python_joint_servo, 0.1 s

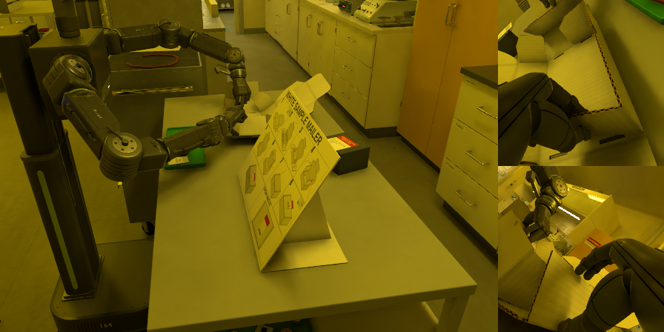R joints 45 55 -62 104 134 -11 -77, 553 -101 75, 47 55 -70, 35 61 71, 55, tips 9 4 104, 19 70 105, 5 73 105, -9 34 56, -18 33 50. L joints 92 36 -111 67 136 -57 -65, 582 158 32, -10 0 -100, -18 98 2, 0, tips 8 -34 103, 19 -39 104, 5 -46 106, -9 -36 47, -18 -36 42. Torso joints 694. Base. Camera 404 -1365 621, 12 86 -49, 99 -15 -2
right.servo_j([0.786, 0.955, -1.077, 1.822, 2.344, -0.184, -1.342])
right.gripper.move(0.055)
right.move_thumb(0.009, 0.004, 0.104)
right.move_index(0.019, 0.070, 0.105)
right.move_middle(0.005, 0.073, 0.105)
right.move_ring(-0.009, 0.034, 0.056)
right.move_little(-0.018, 0.033, 0.050)
left.servo_j([1.607, 0.625, -1.942, 1.169, 2.381, -0.992, -1.132])
left.gripper.move(0.000)
left.move_thumb(0.008, -0.034, 0.103)
left.move_index(0.019, -0.039, 0.104)
left.move_middle(0.005, -0.046, 0.106)
left.move_ring(-0.009, -0.036, 0.047)
left.move_little(-0.018, -0.036, 0.042)
torso.move(0.694)
base.move(0.000, 0.000, 0.000)

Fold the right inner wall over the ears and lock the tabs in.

right.servo_j([1.040, 0.917, -1.292, 1.756, 2.315, -0.306, -1.222])
right.gripper.move(0.040)
right.move_thumb(0.017, 0.009, 0.105)
right.move_index(0.020, 0.072, 0.105)
right.move_middle(0.005, 0.072, 0.105)
right.move_ring(-0.009, 0.034, 0.055)
right.move_little(-0.017, 0.033, 0.050)
left.servo_j([1.603, 0.622, -1.946, 1.167, 2.377, -0.985, -1.128])
left.move_thumb(0.026, -0.074, 0.072)
left.move_index(0.015, -0.024, 0.095)
left.move_middle(0.004, -0.021, 0.087)
left.move_little(-0.018, -0.036, 0.043)
